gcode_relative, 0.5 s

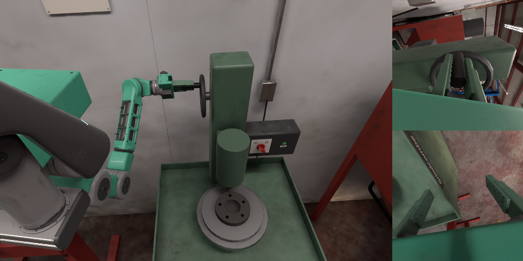R 403 14 181, 0 0 -100, 0 -100 0, 104. L 256 716 510, 98 17 0, 7 -39 92, 20. Base. Camera 383 -106 1034, -11 72 -68, 99 12 -3

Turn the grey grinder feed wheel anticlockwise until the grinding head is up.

T2 G91 G1 X1.6 Y-6.7 Z-29.9 A-22.8 B-4.5 C0.9 S0.2
